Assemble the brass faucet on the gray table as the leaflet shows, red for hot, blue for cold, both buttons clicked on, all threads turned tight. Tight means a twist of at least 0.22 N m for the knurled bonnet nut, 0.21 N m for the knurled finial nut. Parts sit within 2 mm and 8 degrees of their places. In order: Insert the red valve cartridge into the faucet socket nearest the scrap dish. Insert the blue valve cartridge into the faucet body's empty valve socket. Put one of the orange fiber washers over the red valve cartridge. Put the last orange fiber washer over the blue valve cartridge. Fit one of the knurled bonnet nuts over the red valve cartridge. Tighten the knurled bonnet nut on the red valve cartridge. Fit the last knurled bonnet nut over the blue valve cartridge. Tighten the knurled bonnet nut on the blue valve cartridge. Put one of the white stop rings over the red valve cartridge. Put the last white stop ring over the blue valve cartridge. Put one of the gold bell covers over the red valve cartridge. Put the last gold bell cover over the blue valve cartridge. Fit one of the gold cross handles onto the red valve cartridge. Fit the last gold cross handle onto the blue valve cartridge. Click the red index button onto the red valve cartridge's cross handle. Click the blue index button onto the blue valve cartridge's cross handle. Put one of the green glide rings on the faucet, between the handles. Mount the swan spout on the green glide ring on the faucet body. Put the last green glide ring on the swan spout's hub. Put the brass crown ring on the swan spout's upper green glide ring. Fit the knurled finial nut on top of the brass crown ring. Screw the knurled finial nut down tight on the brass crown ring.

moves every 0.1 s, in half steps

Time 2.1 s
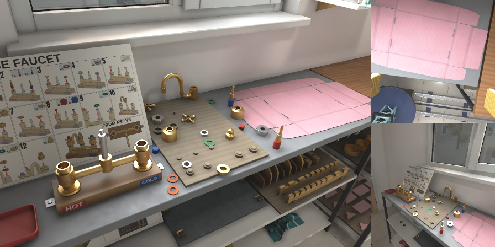C534 R652533474500600500588500548176e648366390

R500500500500500500460
R492506494500498500460
R479514484497498500460
R459530470494496500460
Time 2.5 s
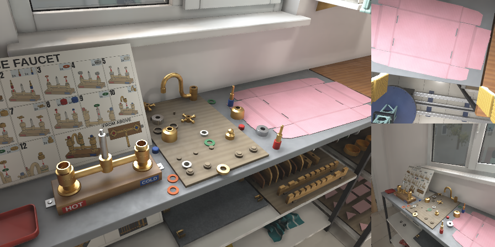C534 R649535472500600499587501549149e647366390

R439544456494496500460
R427552446496498499460
R421554443497502500460
R420556442501504501460
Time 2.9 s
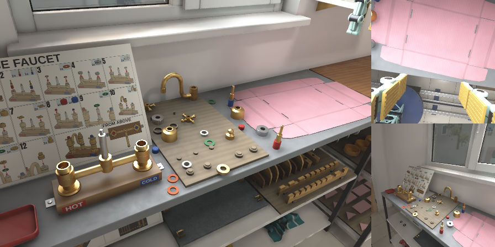C534 R634546461502600497587500549091e639367392

R420558442503506503460
R420556442503506503460
R420558442503504503460
R421558443501504504469
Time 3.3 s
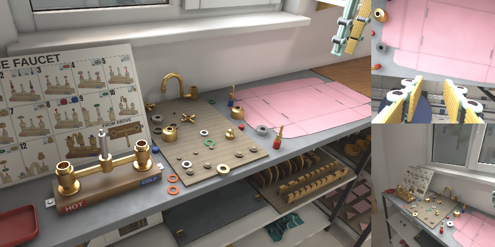C534 R617558448502600499589498546033e628369394

R421556440501504504500
R421558443501502504500
R421558443503502506500
R421560443503502506500
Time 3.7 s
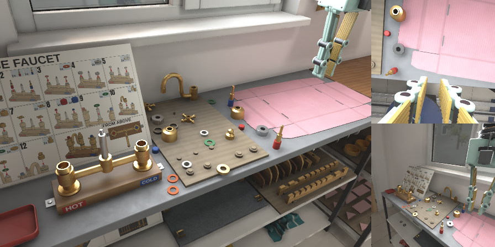C534 R601571436501600502590498544024e615374398

R421562443503502506500
R422562442
R422562444
R428562447499496504500
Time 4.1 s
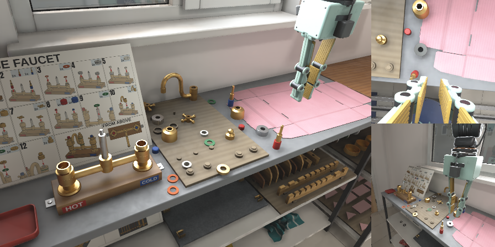C534 R584584424500600503589499545024e597382402

R435560452496496501500
R452554463494494500500
R468544479
R486536489497496500500
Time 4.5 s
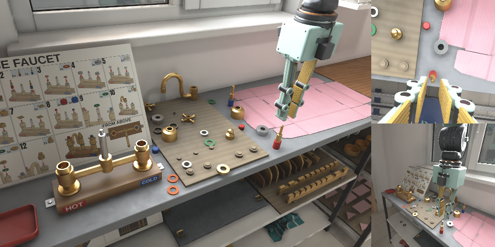C534 R576594417500600500588500548024e583392406

R494530497500498500500
R497520503
hold
R501500501
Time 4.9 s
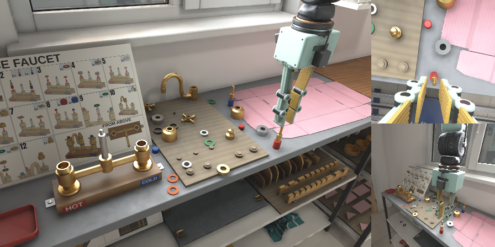C534 R575598417500600500588500548024e580396409

hold
hold
R500506500
R501516501
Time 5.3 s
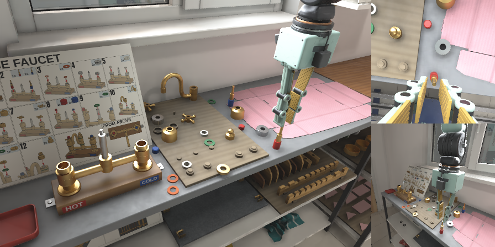C534 R575599417500600500588500548024e580396410

R501528501
R504536501
R503542500
R501544501
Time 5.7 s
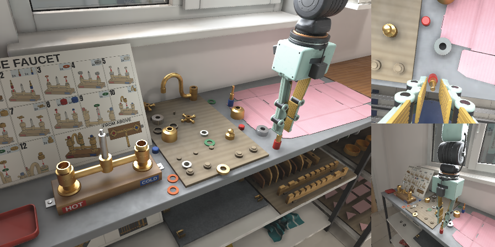C534 R576607418500600500588500548024e577403415

R500540500
R500534500
R500526500
R500516500
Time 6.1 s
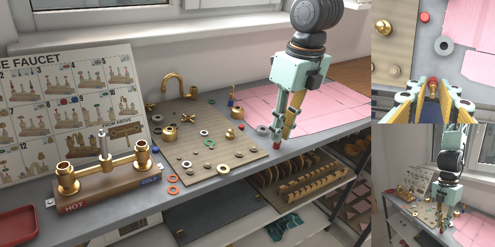C534 R576613418500600500588500548024e574410420

R500508500
hold
hold
R500500500500500500485
hold
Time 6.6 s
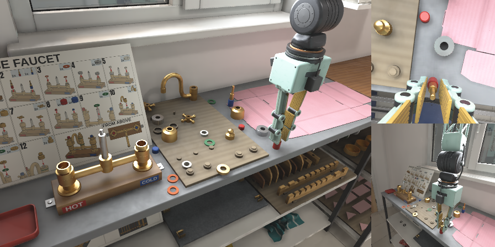C534 R576614418500600500588500548024e574411421

R500502500
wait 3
R500500500500500500495
hold
hold
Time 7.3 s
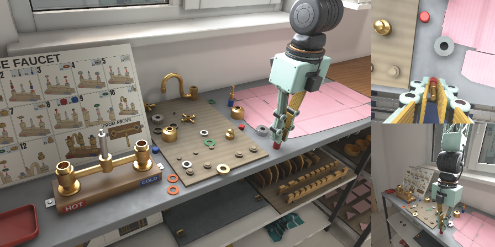C534 R576614418500600500588500548013e574412421

R500486500
R500470497
R494462486500498500500
R483462474500494500500
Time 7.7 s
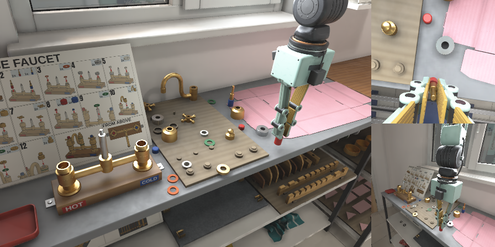C534 R575608416500600501587500549013e575407417

R465458453500490500500
R448450436500488500500
R435448429499488499500
R425452430496488499500
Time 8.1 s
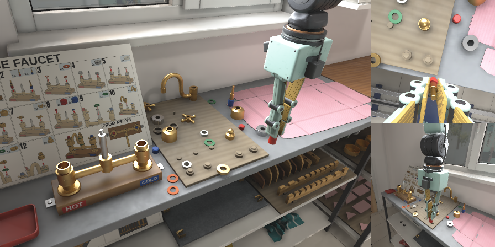C534 R564598403501600502582499557013e567397401

R417456436494490500500
R413456440496494499500
R408456447497494497500
R404456451
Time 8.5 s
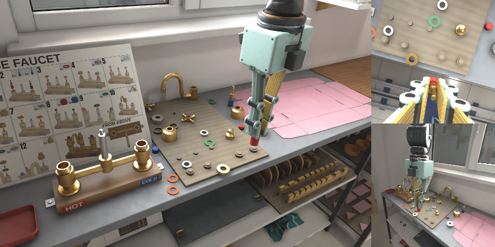C534 R546589390502600500580499561013e559389382

R401464451499498499500
R398472451497498500500
R396474454
R394474458
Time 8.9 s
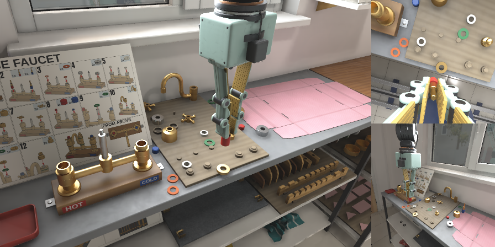C534 R525583380504600500579497561013e552386365

R394476464
R393478466499504504500
R390482468499506504500
R388484473499506504500
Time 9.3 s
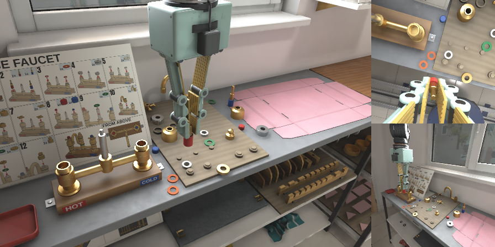C534 R502578373504600500581497559013e546386354

R387486477497506503500
R387490480499508504500
R387492480500508503500
R387494482500510503500
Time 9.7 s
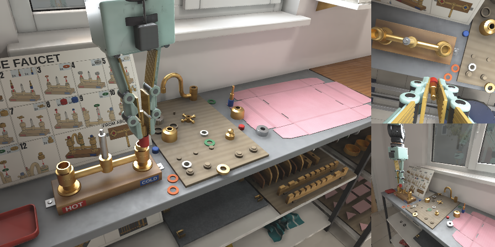C534 R479576368505600499584496555013e537391348

R386496487500510503500
R385502490500510506500
R387506491501508507500
R388512495503506508500
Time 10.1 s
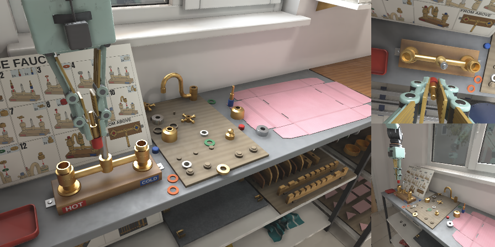C534 R455576365505600499587496549013e527401345

R395520497501504510500
R411526501501502510500
R441532503
R466536503
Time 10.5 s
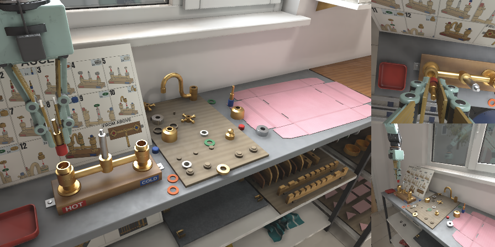C534 R439581364502600500588498548013e518411344

R486536503
R497528503
R501516501
hold
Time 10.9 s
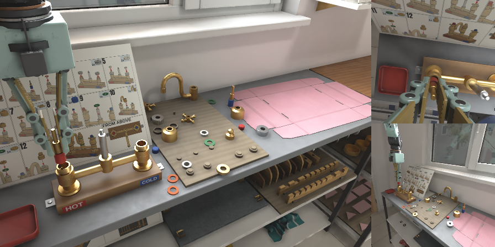C534 R438586364500600500588500548013e515415344

R501500501
hold
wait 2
R500510500
R501518499
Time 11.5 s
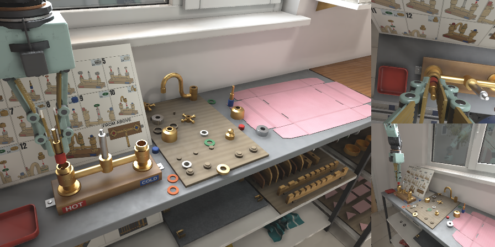C534 R438587364500600500588500548013e515415344

R501522499
R500518500
R500520500
R500528500
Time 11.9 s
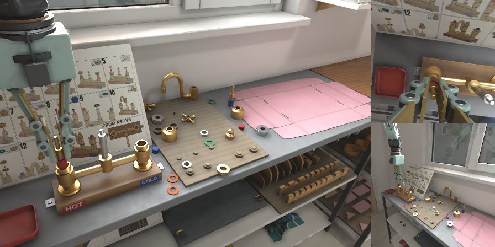C534 R438591364500600500588500548013e513418345

R500528500
R500524500
R500514500
hold
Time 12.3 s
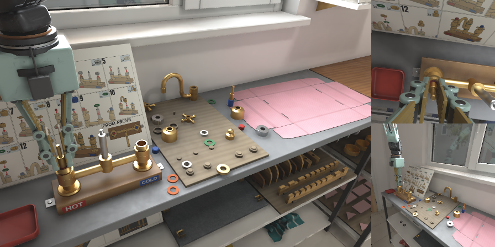C534 R438596364500600500588500548013e511421345

hold
R500500500500500500510
R500500500500500500506
hold
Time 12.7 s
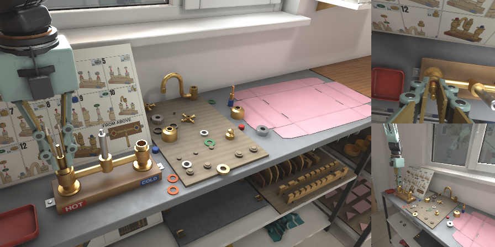C534 R438596364500600500588500548014e511421345

hold
R500498500
R500482500
R500466500
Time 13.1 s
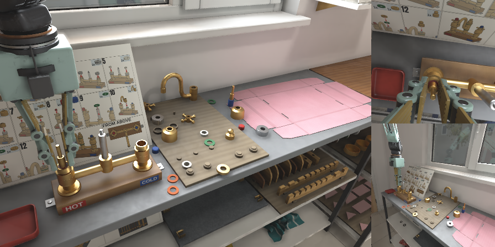C534 R438595364500600500588500548020e512420345

R501452501
R501448501
R503448503
R507450507
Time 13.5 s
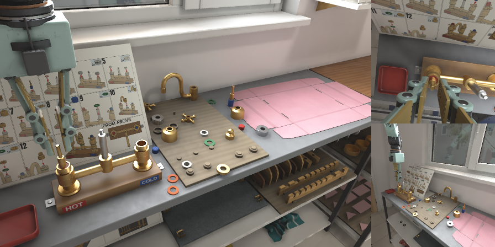C534 R439584365499600500588500548020e517413344

R523456526
R545460545
R563468564
R573474577499500499504
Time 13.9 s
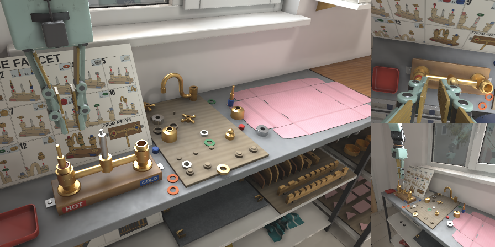C534 R447576373499600500588501548020e524405349

R577482581
R577488581
R579494580
R579496580
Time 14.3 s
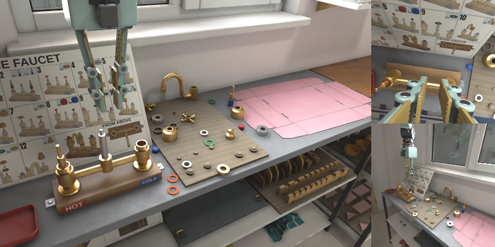C534 R463573390499600499588502548024e534399360

R580500581
R579504582
R579506582503500497500
R577508581
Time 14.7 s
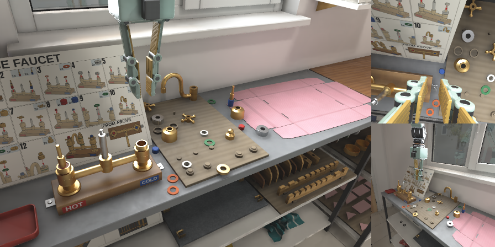C534 R480574407499600499588502548024e543396371

R579510580
R577512581
R579516580
R579518580
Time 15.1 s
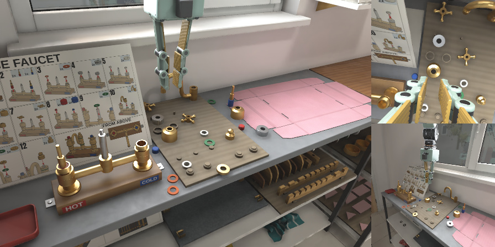C534 R496576424499600499588501548024e552395383

R579518582
R577520581
R577522578
R577524578
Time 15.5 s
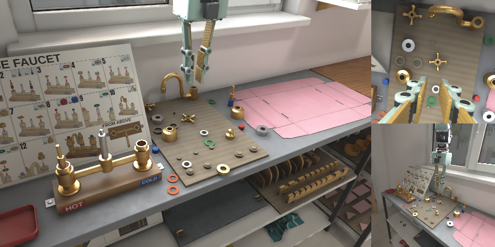C534 R512580441499600499588501548024e560398395

R577526578
R577530578
R575532578
R575534578
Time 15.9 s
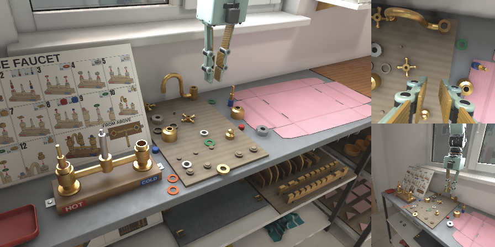C534 R529586458499600499588501548024e568402408

R573536577
R573540574
R565540568
R553538554
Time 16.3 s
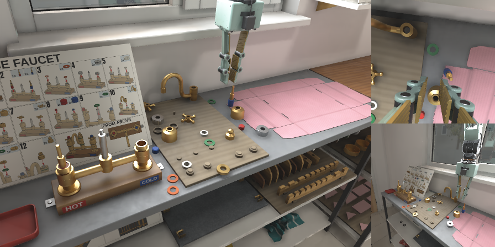C534 R544594473499600499588501548024e577409421

R534536537
R520532520
R507528510
R503526503
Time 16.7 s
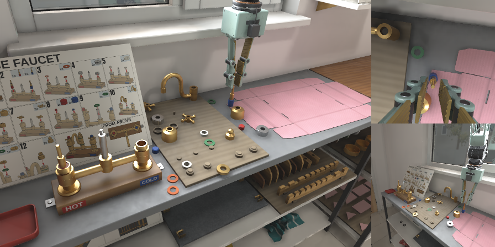C534 R549601479499600499588501548024e579415427

R500516500
R499506499
hold
hold
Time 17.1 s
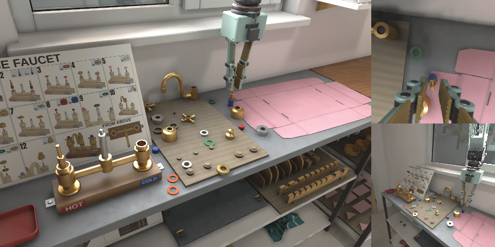C534 R549603479500600500588500548024e578416427

R500510500
R500518497
R500528497
R500532497
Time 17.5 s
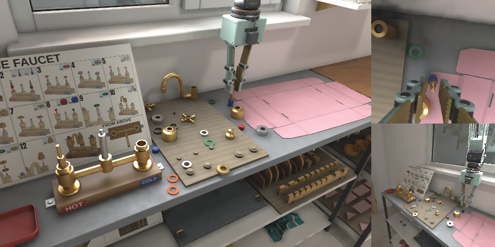C534 R549607478500600500588500548024e577419429

R500532500
R500528500
R500518500
R500512500
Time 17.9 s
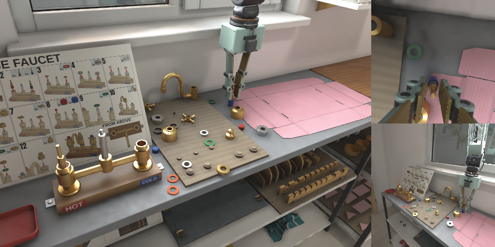C534 R549612478500600500588500548024e576423431

hold
hold
R500500500500500500486
hold
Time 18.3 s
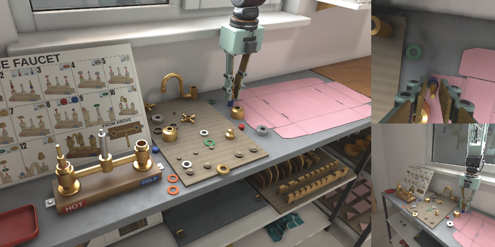C534 R549613478500600500588500548022e575423431

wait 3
R500500500500500500495
hold
hold
R500486500
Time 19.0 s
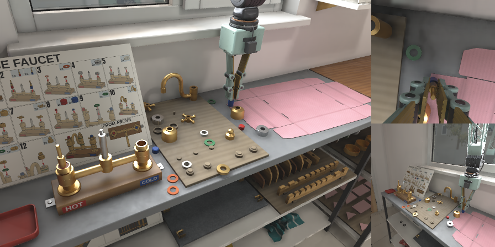C534 R549613478500600500588500548013e575424431

R500472497
R492464489
R479468476
R462470453
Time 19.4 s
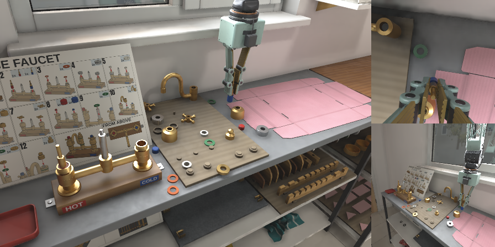C534 R546606475500600500588500548013e575418428

R448466433
R438464421
R435466415
R433470415
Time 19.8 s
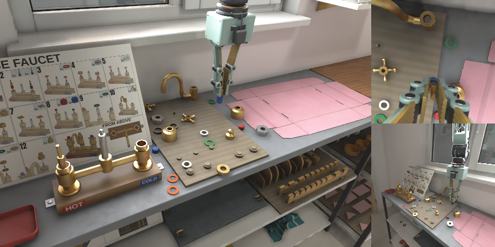C534 R533599458500600502588499548013e567410415

R433470412
R433472412
R433472412
R433472415
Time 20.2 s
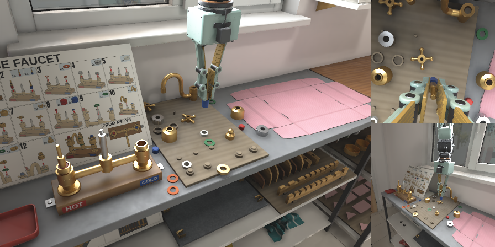C534 R519593440500600502588499548013e558404401

R434472413
R433474412
R431476413
R431476413
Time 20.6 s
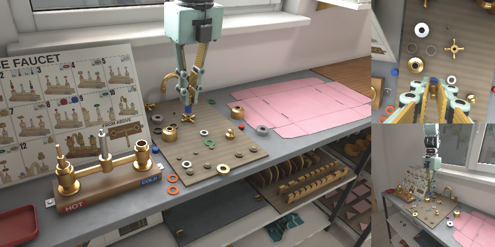C534 R505588421501600502588499548013e550400387

R430476412
R430478412
R431478413
R431480413
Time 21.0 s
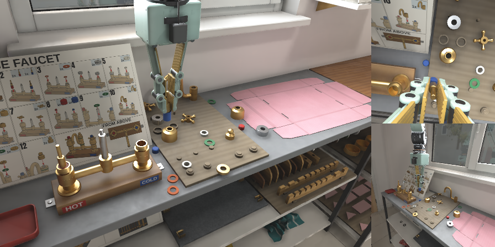C534 R491583403501600502588499548013e543397373

R433484415
R442490425
R451496439
R468508459
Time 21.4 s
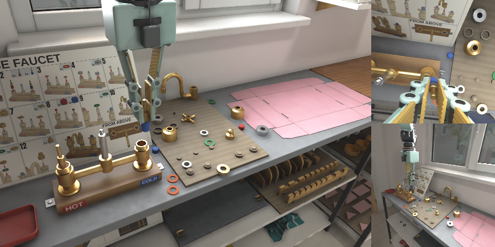C534 R479581388501600501588499548013e537397361

R482518479
R493524493
R499522499
R500516500
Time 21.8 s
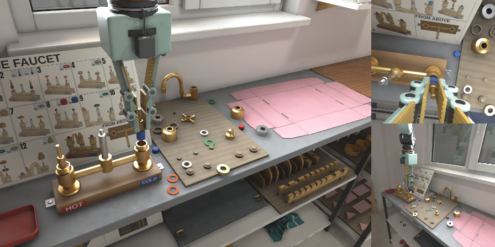C534 R478586386500600500588500548013e534400361

hold
hold
hold
R500510500
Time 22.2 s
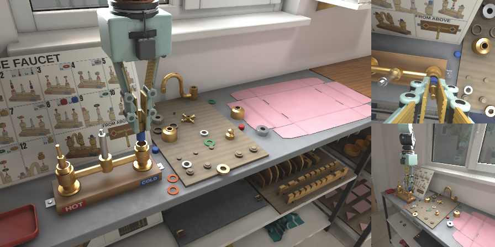C534 R478586386500600500588500548013e533400361

R500518500
R500520500
R501518499
R501522499
